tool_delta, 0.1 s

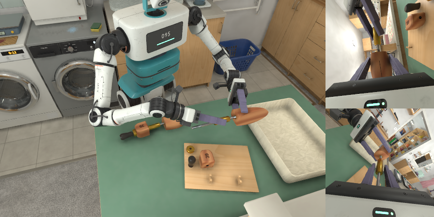R 230 652 532, 95 32 1, 23 -65 -73, 34. L 320 650 555, -9 0 -100, 1 100 0, 70. Base. Camera 1687, 0 74 68, 100 0 0

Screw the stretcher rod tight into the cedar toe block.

R498501494491515476500 L500499500501500499490 B500500500
